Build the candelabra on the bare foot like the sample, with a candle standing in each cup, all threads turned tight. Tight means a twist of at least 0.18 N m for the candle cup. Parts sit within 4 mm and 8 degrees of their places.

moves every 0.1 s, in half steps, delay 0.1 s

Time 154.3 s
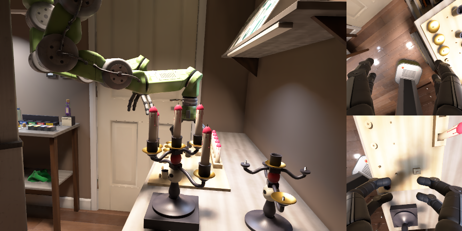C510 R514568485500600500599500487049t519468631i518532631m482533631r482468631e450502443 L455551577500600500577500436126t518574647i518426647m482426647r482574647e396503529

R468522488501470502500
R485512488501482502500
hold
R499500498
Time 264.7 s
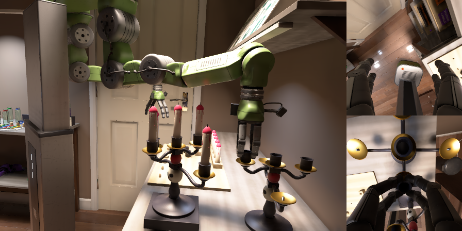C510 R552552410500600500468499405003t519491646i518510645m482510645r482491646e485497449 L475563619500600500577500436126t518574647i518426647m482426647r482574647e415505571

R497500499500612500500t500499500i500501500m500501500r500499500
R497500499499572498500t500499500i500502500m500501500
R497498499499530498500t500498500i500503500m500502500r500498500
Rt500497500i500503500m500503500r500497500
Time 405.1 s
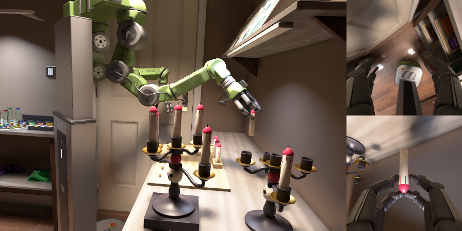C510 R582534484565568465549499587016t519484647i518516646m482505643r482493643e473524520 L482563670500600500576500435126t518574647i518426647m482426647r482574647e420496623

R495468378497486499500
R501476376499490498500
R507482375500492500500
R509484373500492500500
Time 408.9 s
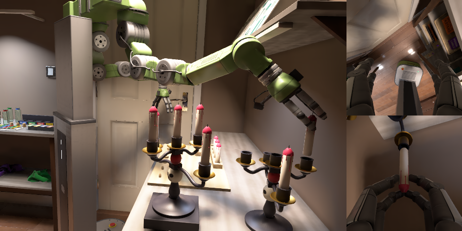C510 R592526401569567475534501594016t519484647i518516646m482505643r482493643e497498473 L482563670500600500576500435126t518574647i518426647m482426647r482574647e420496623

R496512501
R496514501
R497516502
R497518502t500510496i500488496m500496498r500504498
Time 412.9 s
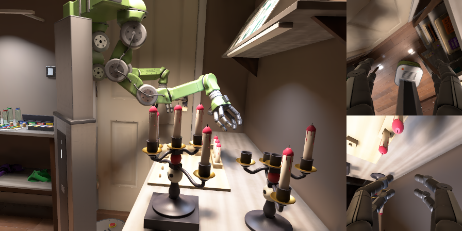C510 R565555514540574445581500558045t519470647i518530647m482530646r482470647e468525527 L482563670500600500576500435126t518574647i518426647m482426647r482574647e420496623

R459536619504520502500
R463540607504518502500
R467540590504516502500
R476540562505512504500
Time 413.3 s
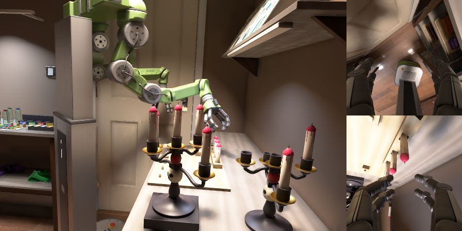C510 R558562535533575442587499549045t519470647i518530647m482531646r482469647e471523533 L482563670500600500576500435126t518574647i518426647m482426647r482574647e420496623

R487534535504510502500
R495520513
hold
hold
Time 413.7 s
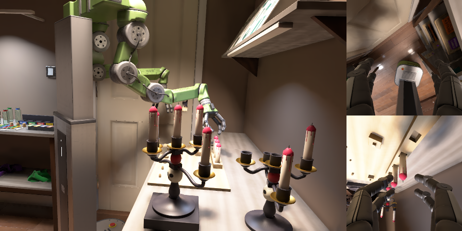C510 R555569544528576441591500542045t519470647i518530647m482531646r482469647e473523537 L482563670500600500576500435126t518574647i518426647m482426647r482574647e420496623

hold
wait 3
R499500498
hold
R499500498
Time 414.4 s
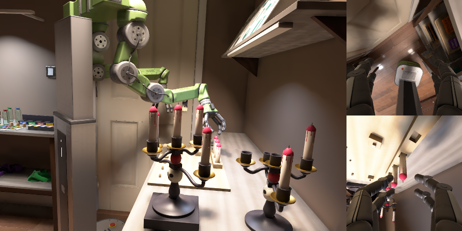C510 R555569544528576442591500542045t519470647i518530647m482531646r482469647e473523537 L482563670500600500576500435126t518574647i518426647m482426647r482574647e420496623

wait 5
R501516487501500502500t500502499i500498499m500499500r500502499
R505534475t500506499i500492498m500493499r500508498
R507542471t500502500i500498500m500498500r500502500
R506536477t500506500i500494500m500494500r500506500
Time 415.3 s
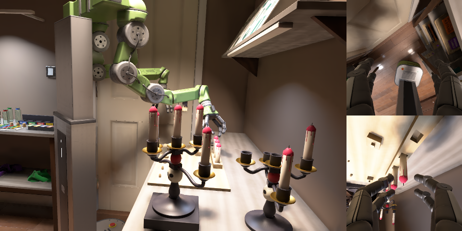C510 R556572541527577442591500542040t519472646i518528646m482529646r482471646e473524536 L481563670500600500576500435126t518574647i518426647m482426647r482574647e420496623

R503520486t500510501i500491501m500491501r500509501
Rt500512500i500489500m500489500r500511500
Rt500512500i500489500m500488500r500511500
Rt500506500i500495500m500495500r500505500
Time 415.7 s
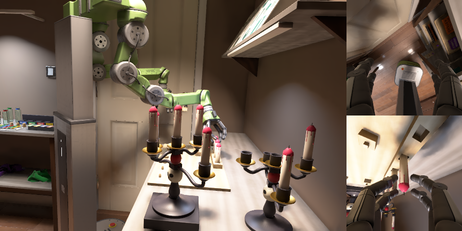C510 R557577538527577442591500542025t519480647i518521646m482523647r482478647e473525535 L482563670500600500576500435126t518574647i518426647m482426647r482574647e420496623

Rt500500499i500501500m500495500r500505500
Rt500504498i500495498m500498499r500502499
R499500498t500508497i500488496m500492497r500508497
Rt500513495i500482493m500487494r500513494
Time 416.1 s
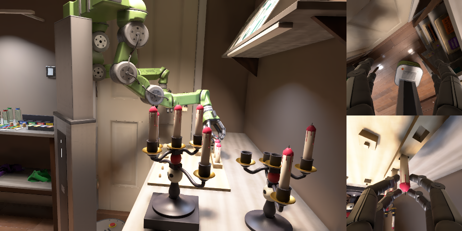C510 R557577538527577442591500542018t519484647i518519647m482514646r482487646e473525535 L481563670500600500576500435126t518574647i518426647m482426647r482574647e420496623

Rt500513495i500480492m500486494r500513494
Rm500491496
Rr500507497
hold
R497496499
R497480499
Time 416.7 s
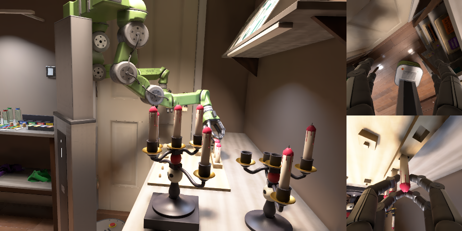C510 R557577538527577442591500542015t519486647i518517647m482506643r482494643e473525535 L481563670500600500576500435126t518574647i518426647m482426647r482574647e420496623

R501462497
R514454486500494500500
R531456472500486500500
R551452451500478500500
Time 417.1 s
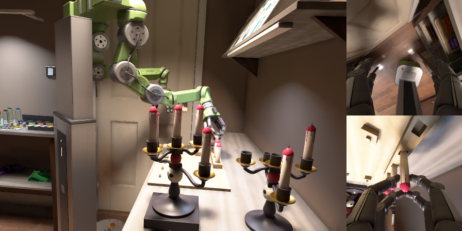C510 R557573538527577442590500543015t519486647i518517647m482506643r482494643e473524535 L482563670500600500576500435126t518574647i518426647m482426647r482574647e420496623

R565446435500470500500
R561444415500468500500
R547444398499470498500
R528448384499476498500
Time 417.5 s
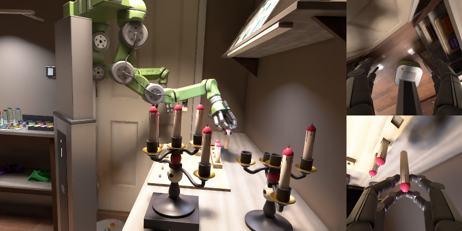C510 R570562525538577449580500560015t519486647i518517647m482506643r482494643e474523531 L482563670500600500576500435126t518574647i518426647m482426647r482574647e420496623

R512452378499480498500
R498458376499484498500
R488462375499488498500
R484462376499490498500
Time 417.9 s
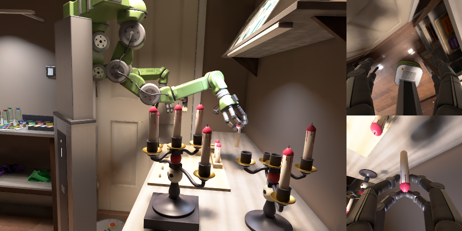C510 R574552501545577455570500571015t519486647i518517647m482506643r482494643e471523524 L482563670500600500576500435126t518574647i518426647m482426647r482574647e420496623

R484464376499490498500
R487462376497490499500
R491458379498492501500
R493454379500492500500
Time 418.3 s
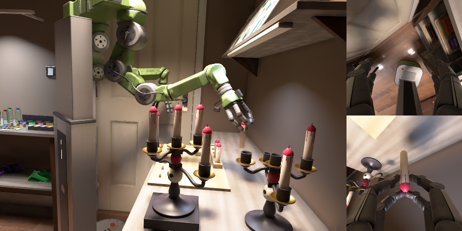C510 R572545476549577459565499576015t519486647i518517647m482506643r482494643e470523518 L482563670500600500576500435126t518574647i518426647m482426647r482574647e420496623

R496452380500492500500
R500450382499492498500
R504446381499492498500
R507444382499492498500
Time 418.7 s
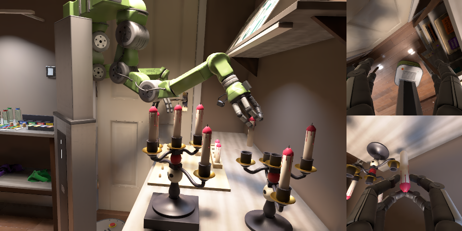C510 R572536451551577462560499580015t519486647i518517647m482506643r482494643e477518509 L482563670500600500576500435126t518574647i518426647m482426647r482574647e420496623

R508446383498494501500
R504454381498496501500
R500460382
R494476391499500498500
